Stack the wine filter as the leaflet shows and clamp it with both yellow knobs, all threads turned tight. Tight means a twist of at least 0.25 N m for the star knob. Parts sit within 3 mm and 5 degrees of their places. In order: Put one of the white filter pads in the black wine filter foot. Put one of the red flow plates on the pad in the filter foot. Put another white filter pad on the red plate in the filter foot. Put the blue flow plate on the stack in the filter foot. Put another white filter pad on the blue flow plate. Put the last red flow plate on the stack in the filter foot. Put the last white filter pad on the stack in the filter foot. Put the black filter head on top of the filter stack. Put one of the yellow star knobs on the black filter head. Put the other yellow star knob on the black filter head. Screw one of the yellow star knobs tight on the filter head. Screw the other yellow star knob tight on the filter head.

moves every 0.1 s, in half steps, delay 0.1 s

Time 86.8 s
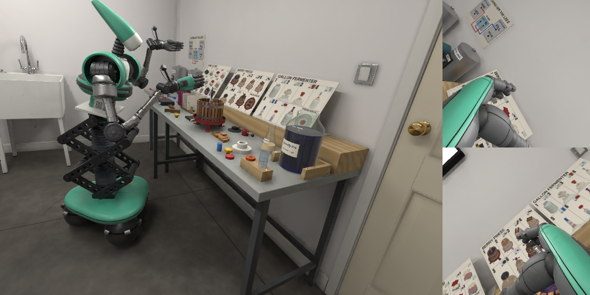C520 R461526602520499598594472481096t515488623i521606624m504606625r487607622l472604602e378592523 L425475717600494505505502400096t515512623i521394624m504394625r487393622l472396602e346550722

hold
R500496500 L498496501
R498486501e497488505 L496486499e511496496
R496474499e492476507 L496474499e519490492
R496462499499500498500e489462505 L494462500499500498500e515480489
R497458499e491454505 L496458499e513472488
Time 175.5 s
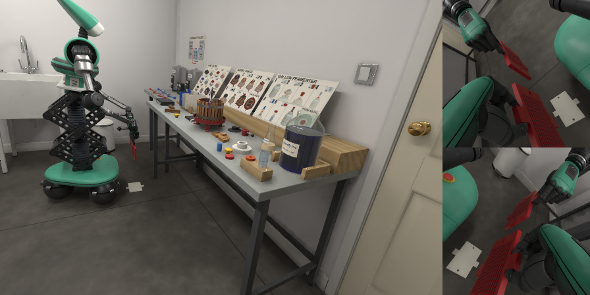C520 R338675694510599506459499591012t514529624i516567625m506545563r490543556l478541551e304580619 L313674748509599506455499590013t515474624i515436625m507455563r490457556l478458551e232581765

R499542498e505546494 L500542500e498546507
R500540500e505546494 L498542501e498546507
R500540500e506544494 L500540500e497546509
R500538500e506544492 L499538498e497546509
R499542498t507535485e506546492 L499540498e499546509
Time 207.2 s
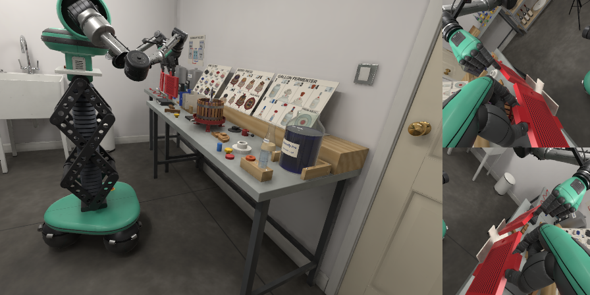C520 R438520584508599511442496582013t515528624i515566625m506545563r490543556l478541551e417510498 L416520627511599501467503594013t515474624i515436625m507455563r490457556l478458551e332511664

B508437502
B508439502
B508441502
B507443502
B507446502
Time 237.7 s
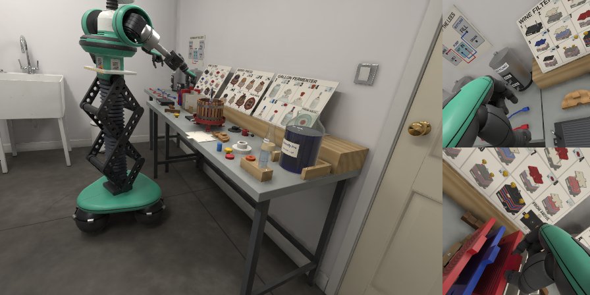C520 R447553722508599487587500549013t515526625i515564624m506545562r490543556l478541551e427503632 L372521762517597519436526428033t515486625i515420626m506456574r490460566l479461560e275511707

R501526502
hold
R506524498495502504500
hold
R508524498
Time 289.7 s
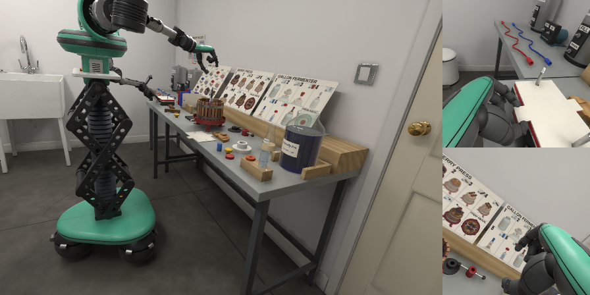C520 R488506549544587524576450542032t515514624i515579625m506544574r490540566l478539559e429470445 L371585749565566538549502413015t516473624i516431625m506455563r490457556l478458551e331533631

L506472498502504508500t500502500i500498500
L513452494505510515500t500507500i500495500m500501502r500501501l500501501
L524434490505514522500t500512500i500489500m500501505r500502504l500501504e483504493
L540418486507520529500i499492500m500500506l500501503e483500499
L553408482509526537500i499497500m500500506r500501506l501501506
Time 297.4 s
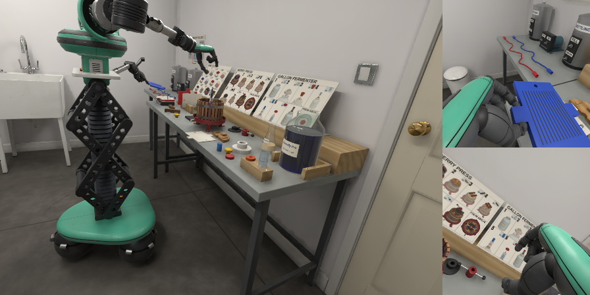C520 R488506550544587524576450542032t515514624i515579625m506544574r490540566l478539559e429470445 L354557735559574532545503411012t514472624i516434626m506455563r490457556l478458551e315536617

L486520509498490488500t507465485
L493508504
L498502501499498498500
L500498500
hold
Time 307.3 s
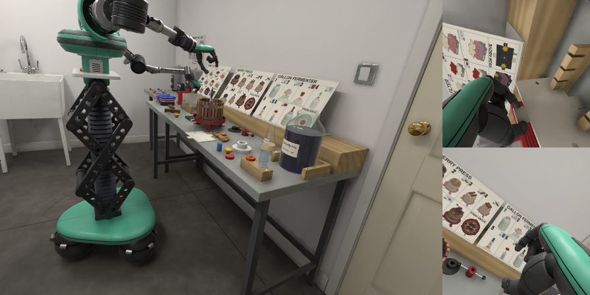C520 R488506550544587524576450542032t515514624i515579625m506544574r490540566l478539559e429470445 L450559715465570562413500451012t515471624i517433625m507456567r490460560l479461554e368515641

L500482500t504469487m500500497r500499497l500499498
L500466500
L497452499
L491436497m500499498r499499499l500499499
L481422493499498498500
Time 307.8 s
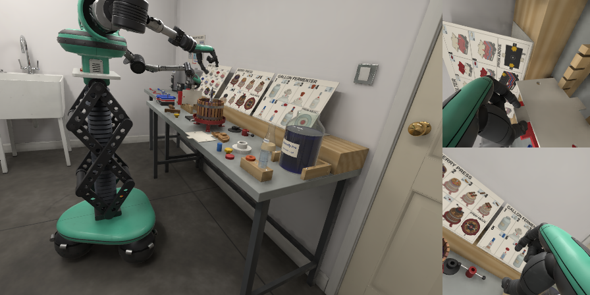C520 R488506550544587524576450542032t515514624i515579625m506544574r490540566l478539559e429470445 L449549715465570562413500451012t516471624i517433625m507456564r490459557l479459552e366515643

L470414490498494492500
L459412488496490487500r500499499e465506517
L443414486494484481500
L429420486492478475500
L417434490490474468500
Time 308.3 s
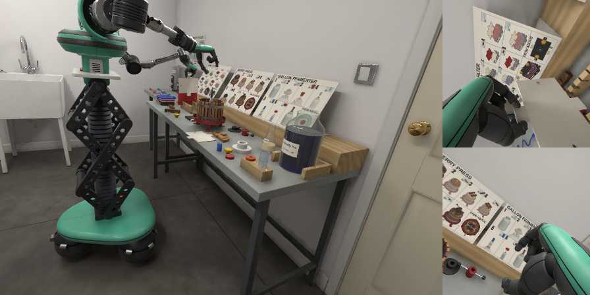C520 R488506550544587524576450542032t515514624i515579625m506544574r490540566l478539559e429470445 L435525711471579554421512440012t515471624i517433625m507455563r490457556l478459551e356518646

L410448494489470464500
L404466502489468464500
L402480507488468462500t505469487l500499500
L399494510488468462500
L398506515488468462500
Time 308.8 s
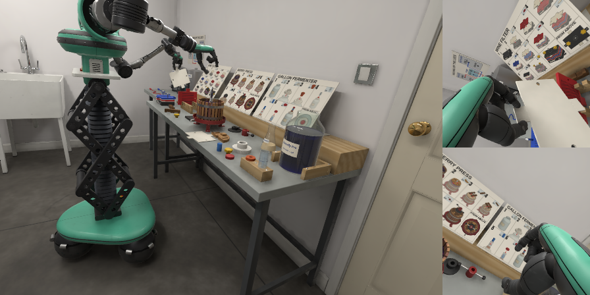C520 R488506550544587524576450542032t515514624i515579625m506544574r490540566l478539559e429470445 L413519711487590541445528421012t516471624i517433625m507455563r490457556l478458551e341526642

L400520521488468462500
L402530522488468462500
L405538523488468462500
L408542526488468462500
L411548530490468461500
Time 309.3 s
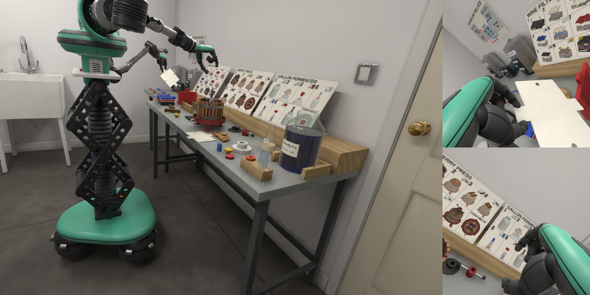C520 R488506550544587524576450542032t515514624i515579625m506544574r490540566l478539559e429470445 L388527717511595530482531407012t517471624i517433625m507455563r490457556l478458551e329534628

L413552529490468461500
L417556530488468462500e470512457
L420560531488470462500e456504472
L423562534490470461500e452500479
L427564535490470461500e467500481
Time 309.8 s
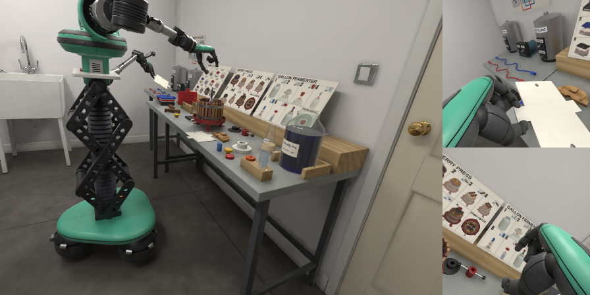C520 R488506550544587524576450542032t515514624i515579625m506544574r490540566l478539559e429470445 L365544726540588527523519404012t517471624i517433625m507455563r490457556l478458551e319537617

L434564537491470463500e471496488
L440562535489472466500e484498495
L449554532491476471500e501500497
L462546526494480475500e512504498
L475532520497486482500
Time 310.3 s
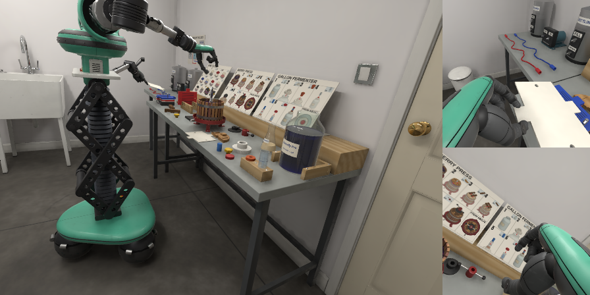C520 R488506550544587524576450542032t515514624i515579625m506544574r490540566l478539559e429470445 L353557734556577531545503411012t517471624i517433625m507455563r490457556l478458551e317537616

L483522514497490490500t505469487
L492508507499494496500
hold
hold
L514500510503502501500
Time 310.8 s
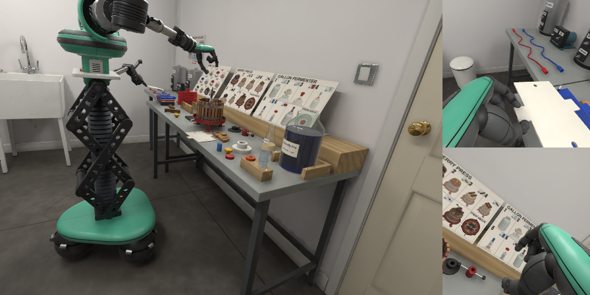C520 R488506550544587524576450542032t515514624i515579625m506544574r490540566l478539559e429470445 L351560736558575532549500413012t519471624i517433625m507455563r490457556l478458551e318537616

L528504523
L542506535503502501500
L552508540504502501500
L555510537
L554510532
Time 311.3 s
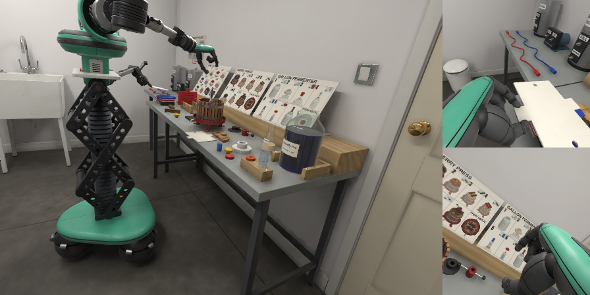C520 R488506550544587524576450542032t515514624i515579625m506544574r490540566l478539559e429470445 L362562745558574533547502412012t519471624i517433625m507455563r490457556l478458551e325536625

L548512527
L539512524
L528510515
L515508508500500500500t502469487
hold
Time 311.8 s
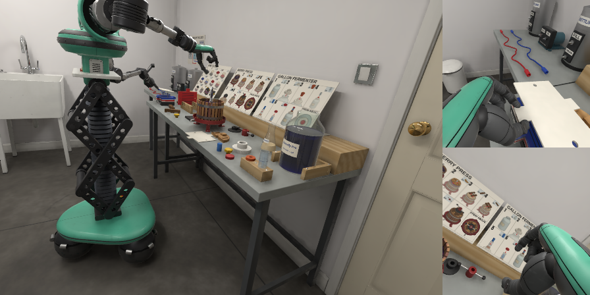C520 R488506550544587524576450542032t515514624i515579625m506544574r490540566l478539559e429470445 L371565750558574533547502412012t519471624i517433625m507455563r490457556l478458551e332534630

L503500501
hold
L500500500
hold
L497502499501502502500
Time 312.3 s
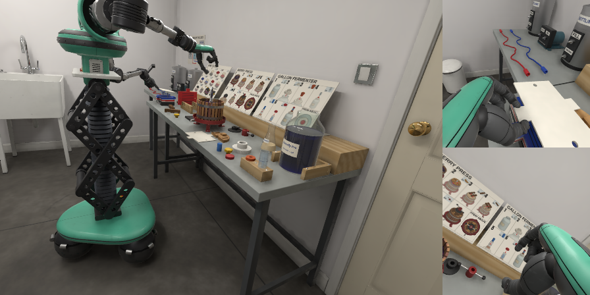C520 R488506550544587524576450542032t515514624i515579625m506544574r490540566l478539559e429471445 L371565750558574533547502412012t519471624i517433625m507455563r490457556l478458551e333533630

L499506498t501469488
L500508500503502501500
L500510500
L497510499
L497512499
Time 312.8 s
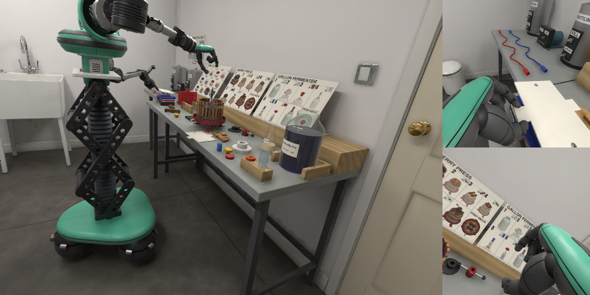C520 R488506550544587524576450542032t515514624i515579625m506544574r490540566l478539559e429471445 L371568750558575533546504411012t517472624i517433625m507455563r490457556l478458551e332534630

L497514499
L499514498
L499514498
L500510500
hold
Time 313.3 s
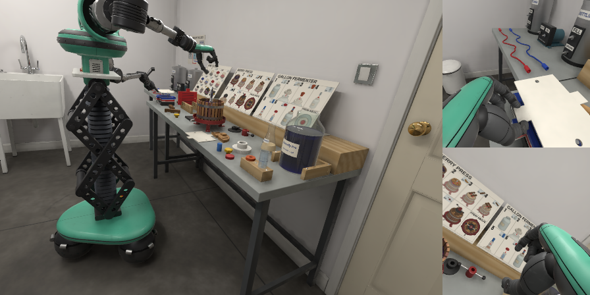C520 R488506550544587524576450542032t515514624i515579625m506544574r490540566l478539559e429471445 L371571750558575533546504411012t517472624i517433625m507455563r490457556l478458551e332534630

hold
L500500500
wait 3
L499500498500498500500
hold
hold
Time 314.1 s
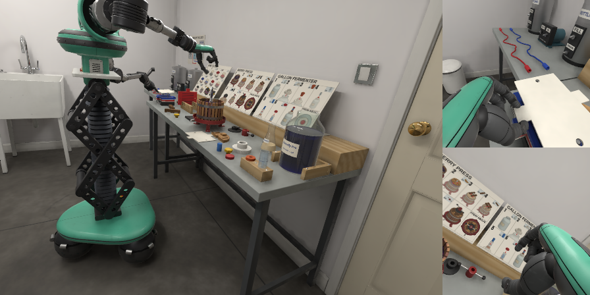C520 R488506550544587524576450542032t515514624i515579625m506544574r490540566l478539559e429471445 L371572749558575533546504412012t517471624i517433625m507455563r490457556l478458551e332534629

L500498500501498502500
hold
hold
hold
L501500502500502500500
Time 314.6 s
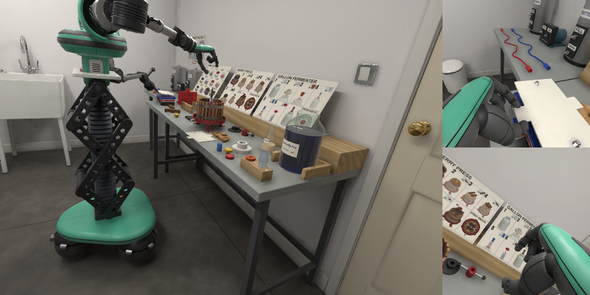C520 R488506550544587524576450542032t515514624i515579625m506544574r490540566l478539559e429471445 L371572749557575534547504412012t517472624i517433625m507455563r490457556l478458551e333534629

hold
L499498503500502500500
L500498500
L499500498
L499500498499498498500
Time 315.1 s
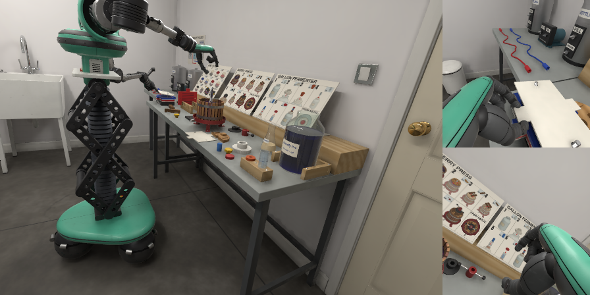C520 R488506550544587524576450542032t515514624i515579625m506544574r490540566l478539559e429471445 L371572750557575533546504411012t517472624i517433625m507455563r490457556l478458551e333534630

hold
L500498500500500500500
hold
hold
L497508499501500497500
L497516499502500493500
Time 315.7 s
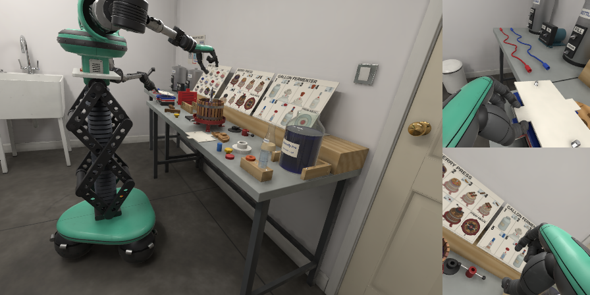C520 R488506550544587524576450542032t515514624i515579625m506544574r490540566l478539559e429470445 L371572750558574534547504412012t517472624i517433625m507455563r490457556l478458551e333534630

L498526501501500489500
L498532501503498489500
L500532500503498491500
L500528500502500493500
L500518500501500496500
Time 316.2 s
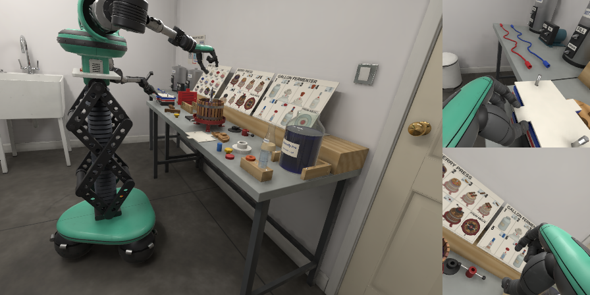C520 R488506550544587524576450542032t515514624i515579625m506544574r490540566l478539559e429470445 L371580750564569536547502412012t517472624i517433625m507455563r490457556l478458551e332534630

L499510498
hold
L500502500
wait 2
Lt502484495i501517495
Lt500501500i500501500
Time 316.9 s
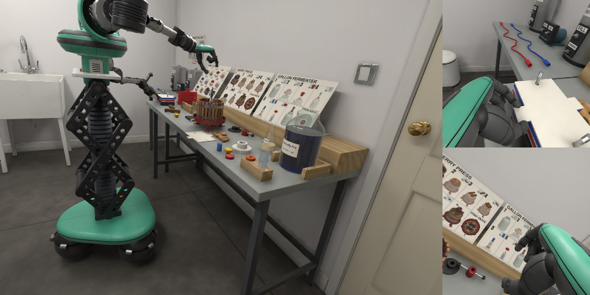C520 R488506549544587524576450542032t515514624i515579625m506544574r490540566l478539559e429470445 L371581750564568536548501412013t517472624i516433625m507455563r490457556l478458551e332534630

Li500499500
L500498500t500501500i501498500
L502488499501502504500t500501500
L508474498502506508500t500502500i500498500
L515454493504510513500t499510500i499491500m500501504r500500503l501502502
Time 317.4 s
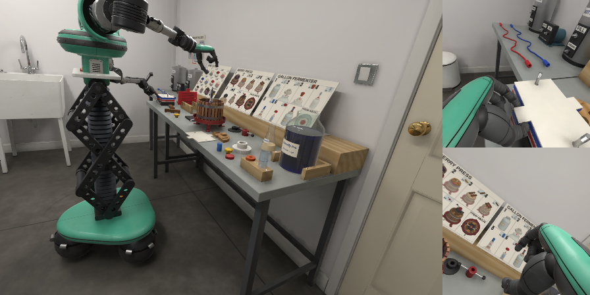C520 R488506550544587524576450542032t515514624i515579625m506544574r490540566l478539559e429471445 L371578750563570535546503411017t517475624i517430625m507455563r490457556l478458551e331534630

L524436490505516522500t499512500i499489500m500501506r500501504l500501503
L541422490508522531500t499509500i499493500m500500506r500502507l501502505e487496506
L555414487512526538500t499504500i499498500m500500506l500501503e488492516
L569416485513530542500m500500505r500499503
L579422486512532546500t499500500r500500502l500500502
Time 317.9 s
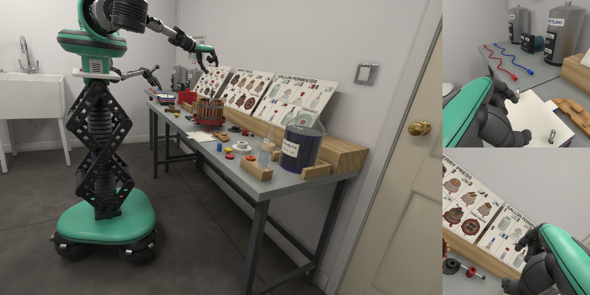C520 R488506550544587524576450542032t515514624i515579625m506544574r490540566l478539559e429470445 L383559746546583530523522405033t516486624i516421625m507456572r490459563l478460556e329533632

L590436485513534548500m500500502r500500502
L594450486513534548500
L596464485513534548500r500501501l500500502
L594474486513534548500r500501501
L591486484513534548500
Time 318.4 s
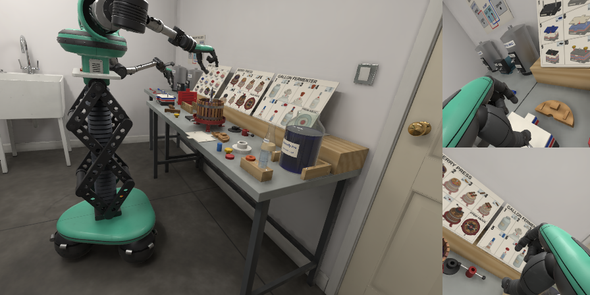C520 R488506550544587524576450542032t515514624i515579625m506544574r490540566l478539559e429470445 L406547742514594532480534408032t515486624i515421625m507456574r490460566l478460559e337526643

L586494486513534548500l501501501
L581500485513534548500
L575504485513534548500
L569510485512534546500
L562514485512534546500
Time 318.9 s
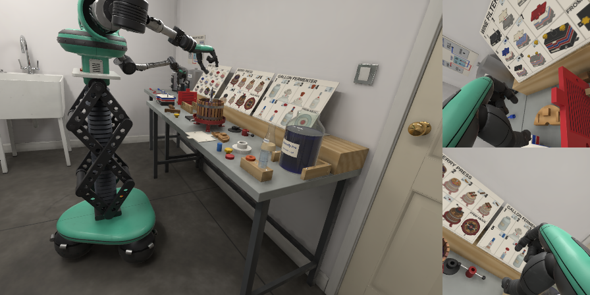C520 R488506550544587524576450542032t515514624i515579625m506544574r490540566l478539559e429470445 L426547739483588544439525425032t515486624i515421625m507456574r490460566l479461560e351517650

L554518485512534546500
L546518488513532542500
L536516489511528536500
L526514490509522529500
L517510493506516521500
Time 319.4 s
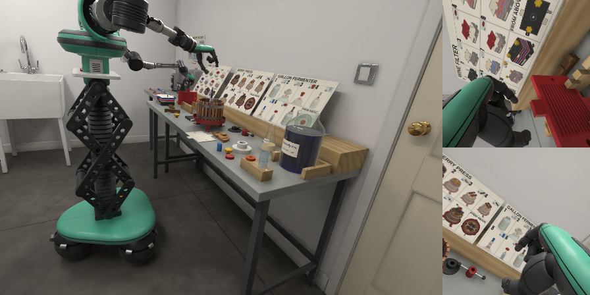C520 R488506550544587524576450542032t515514624i515579625m506544574r490540566l478539559e429470445 L437551736466573559415504447032t515486624i515421625m507456574r490460566l479461560e361511651

L511508495502510514500
hold
L502502499501502502500
hold
hold
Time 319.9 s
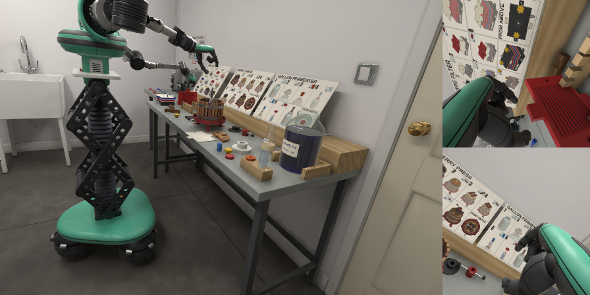C520 R488506550544587524576450542032t515514624i515579625m506544574r490540566l478539559e429470445 L438552736464569562413499451032t515486624i515421625m507456574r490460566l479461560e363510650

L498506501t500497500i499503500
L498512501t500495500i499505500
L498520501499500498500t500495500i500505500
L500526500t500495500i500506500
L499528498t500496500i500505500
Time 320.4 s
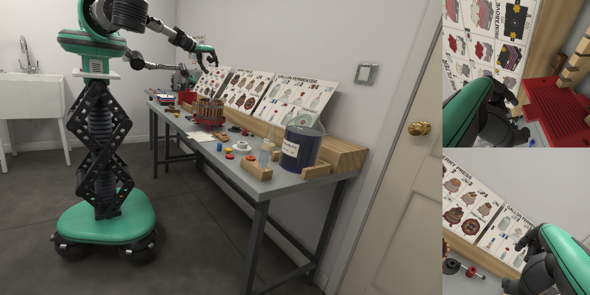C520 R488506550544587524576450542032t515514624i515579625m506544574r490540566l478539559e429470445 L438557736465570562413499451023t515480625i515428626m507456574r490460566l479461560e363510650

L499526498t500496500i500505500
L500522500t500496500i500506500
L500516500t500496500i500506500
Lt500495500i500501500
Lt501495500i500499500
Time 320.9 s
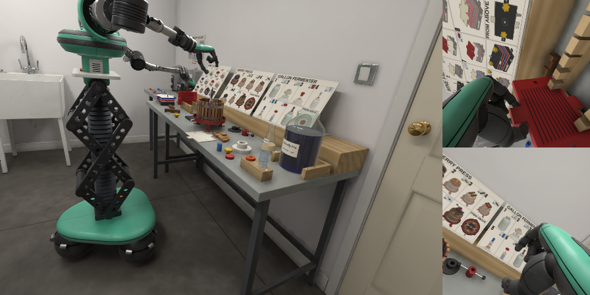C520 R488506549544587524576450542032t515514624i515579625m506544574r490540566l478539559e429470445 L438561736465570562413500451016t514476625i515432626m507456574r490460566l479461560e365510649

Lt501494500
Lt501494498i501509498
Lt503480494i504523493m500500498r500499498l500499498
Lt505468487i507535485m500500497r500500497l501500497
Lt505463484i507537482m500500497r500500497l501500497
Lm500500497r500500497l501500497
Li507536483m500500497r500500497
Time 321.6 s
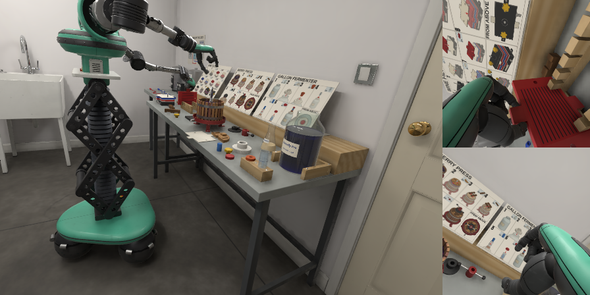C520 R488506549544587524576450542032t515514624i515579625m506544574r490540566l478539559e429470445 L438561736465570563413500451012t514472624i515434625m507456571r490460563l479461557e365510649

Lm500500497r500500497l500500498
Lm500500497r500500497l500500498
L498494501
L498484501m500500497r500499497l500499498
L498468501t504467486i506534485m500500497l500499498
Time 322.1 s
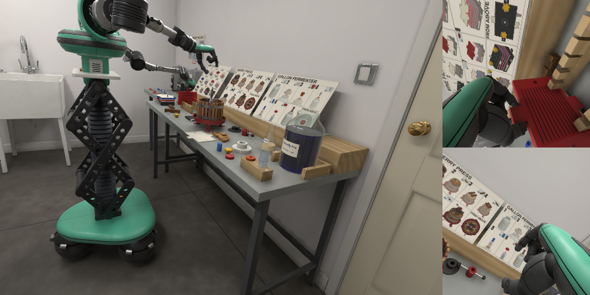C520 R488506550544587524576450542032t515514624i515579625m506544574r490540566l478539559e429470445 L438560736465570562413500451012t514472624i515434625m507456567r491460559l479461553e364510649

L497454499t503475491i504527490l500499498
L488442495499498496500t503482495i503520494m500500497r499499498
L479432492497494490500t503478493i504524492m500499498l500499499
L467434489495488485500t503474491i505527490r499498499
L457438488494484479500t503470488i506530487
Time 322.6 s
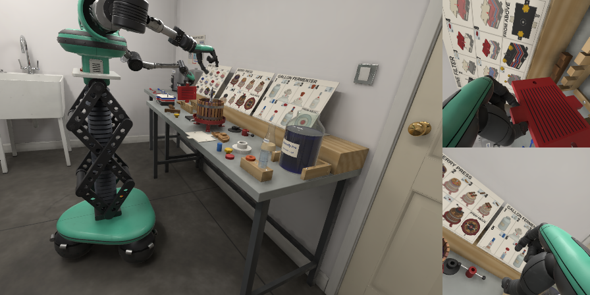C520 R488506550544587524576450542032t515514624i515579625m506544574r490540566l478539559e429470445 L435547735467573560414503449013t515473624i515434625m507455562r490459556l478459551e356513651

L443450486492480473500t503466486i506533485
L433458485492474467500t504463484i507536483
L424470486489472464500
L423480488488472462500
L422486493488470462500
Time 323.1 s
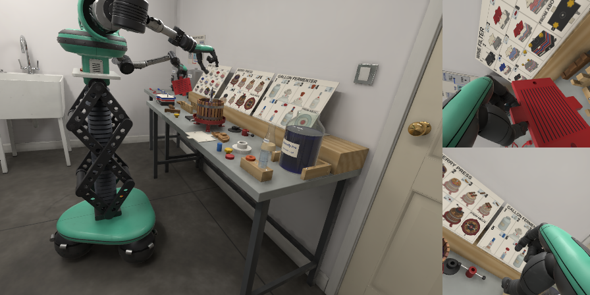C520 R488506550544587524576450542032t515514624i515579625m506544574r490540566l478539559e429470445 L419536730479585548430521432013t515472624i515434625m507455562r490457556l478459551e339520649

L422492493488470462500
L421498495488470462500
L420504498488470462500e449526463
L420508499488470462500
L420510499488470462500
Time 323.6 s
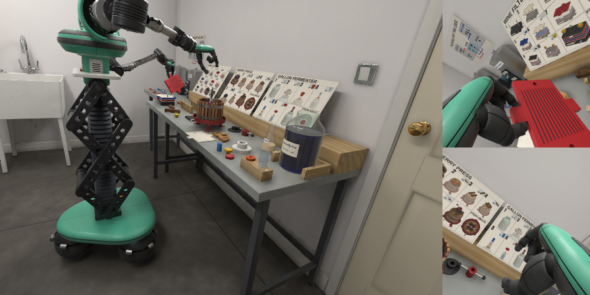C520 R488506550544587524576450542032t515514624i515579625m506544574r490540566l478539559e429470445 L399536729500594535461532414013t514472624i515434625m507455562r490457556l478459551e326528640

L421514501491472463500
L421518503491472463500
L422522505488470462500
L425524507488470462500
L426530506489472464500
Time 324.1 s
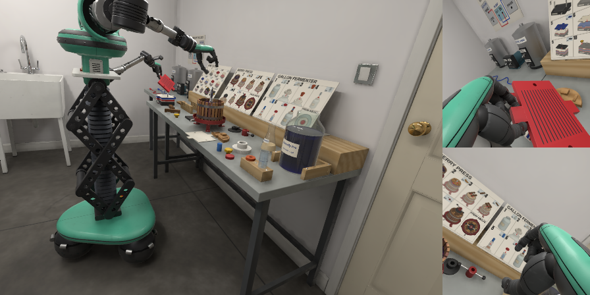C520 R488506550544587524576450542032t515514624i515579625m506544574r490540566l478539559e429470445 L379541729525592529498530405013t514472624i515434625m507455562r490457556l478459551e320534626

L427532508491472463500
L431536513490472461500
L436540516490472461500e497508471
L442542516491472463500e482502483
L449542518489474466500e482500489
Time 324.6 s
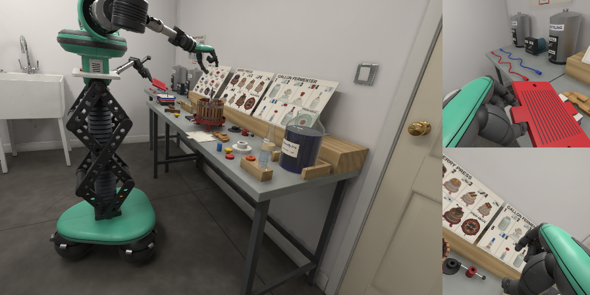C520 R488506550544587524576450542032t515514624i515579625m506544574r490540566l478539559e429470445 L361550733549582530531516406013t514472624i515434625m507455562r490457556l478459551e318537617

L457538517491478471500e484498496
L469532514495482476500e483496499
L478524511497488482500
L488516508496492489500
L495506504498496494500
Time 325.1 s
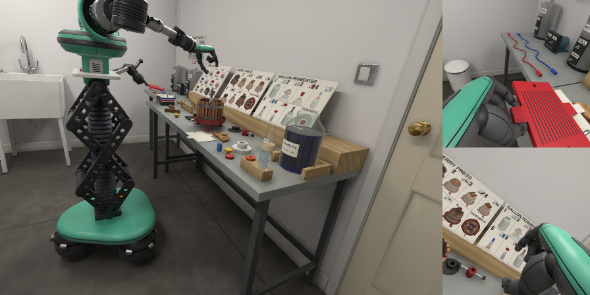C520 R488506550544587524576450542032t515514624i515579625m506544574r490540566l478539559e429470445 L353559737561571534548500412013t514472624i515434625m507455562r490457556l478459551e315536617

L498502501499498498500
hold
L500498500
hold
hold
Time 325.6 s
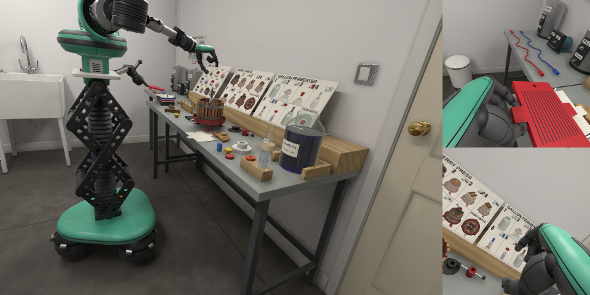C520 R488506550544587524576450542032t515514624i515579625m506544574r490540566l478539559e429470445 L353560737562571534549499413013t514472624i515434625m507455562r490457556l478459551e316536617

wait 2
L500496500
hold
L500498500
hold
L506500506501500497500
L518502517
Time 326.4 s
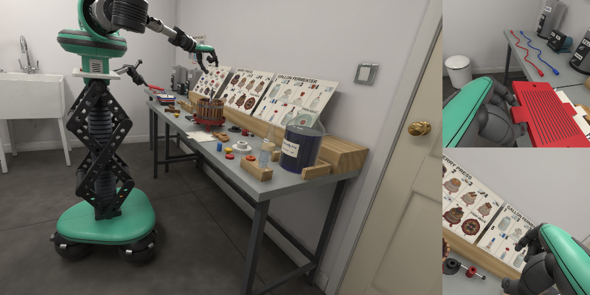C520 R488506550544587524576450542032t515514624i515579625m506544574r490540566l478539559e429470445 L353559737562571534549499413013t514472624i515434625m507455562r490457556l478459551e316536617

L532504528501498496500
L543506539
L552508540
L554510533
L551510528
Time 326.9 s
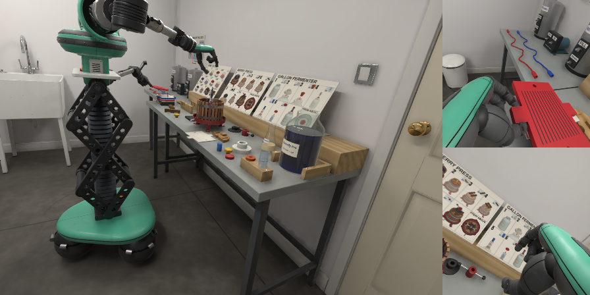C520 R488506550544587524576450542032t515514624i515579625m506544574r490540566l478539559e429470445 L365562747563569535550498413013t514472624i515434625m507455562r490457556l478459551e326535626

L543510524
L533510517499498498500
L520508511
L510506505
L503502501
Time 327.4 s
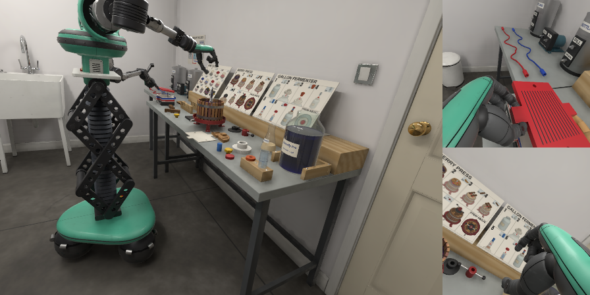C520 R488506550544587524576450542032t515514624i515579625m506544574r490540566l478539559e429470445 L373565751563569535550498413013t514472624i515434625m507455562r490457556l478459551e332533631

hold
hold
hold
L500502500
L500504500
L500506500
